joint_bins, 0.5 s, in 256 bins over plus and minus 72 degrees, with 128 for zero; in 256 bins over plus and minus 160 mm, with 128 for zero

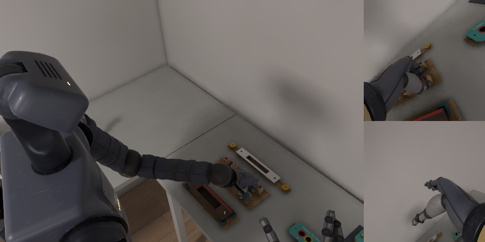R joints -22 35 38 142 -100 32 -117, 418 -277 1305, 50 87 3, 85 -50 20, 96, tips 15 -12 123, 21 106 124, 4 106 125, -13 107 122, -28 104 102. L joints 22 11 -44 87 -7 -74 56, 545 73 854, 0 0 -100, -98 -18 0, 6, tips 15 -31 124, 16 -62 125, 6 -44 74, -10 -40 66, -21 -39 59. Torso joints 831. Camera 145 -516 1878, 24 70 -67, 90 -42 -12

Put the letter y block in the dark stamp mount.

128 128 128 128 128 128 128 255 128 128 128 128 128 128 128 128 128 128 128 128 128 128 128 129 129 130 138 130 118 125 0 128 126 128 128 130 128 128 128 125 128 128 125 128 128 126 128
